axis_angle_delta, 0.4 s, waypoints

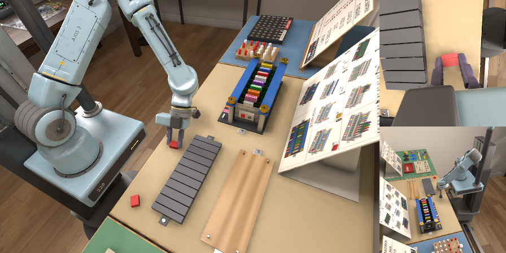R 359 169 16, 9 -59 -81, -99 -12 -2, 27. Base. Camera 634 -142 567, -37 53 -76, 88 46 -11

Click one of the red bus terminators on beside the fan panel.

position: 0.1 0.9 13.0; rotation: 0.35 0.13 0.93 5.6; gripper: 0.0
